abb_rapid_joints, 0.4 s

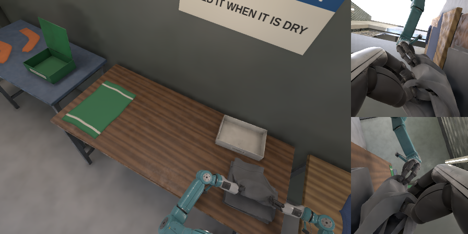R joints 7 26 -9 103 98 -69 -109, 407 -119 143, 48 58 -66, -31 81 49, 0, tips 17 44 122, 21 59 125, 5 54 124. L joints 8 20 -13 104 90 -66 -106, 407 66 138, 48 -58 -66, 31 81 -49, 0, tips 12 -44 122, 22 -57 125, 3 -59 124. Torso joints 396. Base. Camera -8 381 1166, 57 12 -81, 34 -94 10
T_ROB_R: MoveAbsJ [6.5,26.1,-8.6,102.6,97.7,-69.0,-109.2], vmax, fine, tool0;
T_ROB_R: g_MoveTo 0.0;
T_ROB_R: Set_thumb [17.3,44.1,122.0];
T_ROB_R: Set_index [20.9,58.5,125.4];
T_ROB_R: Set_middle [5.0,54.5,124.1];
T_ROB_L: MoveAbsJ [7.5,19.8,-13.3,103.7,89.8,-65.7,-106.1], vmax, fine, tool0;
T_ROB_L: g_MoveTo 0.0;
T_ROB_L: Set_thumb [12.3,-43.9,122.0];
T_ROB_L: Set_index [22.3,-56.9,124.9];
T_ROB_L: Set_middle [2.9,-58.7,124.5];
Set_torso [396.3];
Set_base [0.0,0.0,0.0];

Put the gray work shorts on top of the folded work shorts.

T_ROB_R: MoveAbsJ [1.6,25.9,-8.3,104.1,96.6,-67.2,-111.2], vmax, fine, tool0;
T_ROB_R: Set_thumb [20.3,73.5,104.6];
T_ROB_R: Set_index [19.1,32.9,113.0];
T_ROB_R: Set_middle [4.6,45.4,119.4];
T_ROB_L: MoveAbsJ [2.8,20.1,-13.4,105.3,88.6,-63.9,-108.0], vmax, fine, tool0;
T_ROB_L: Set_thumb [19.8,-74.2,104.5];
T_ROB_L: Set_index [19.9,-33.0,112.8];
T_ROB_L: Set_middle [4.6,-46.6,118.7];
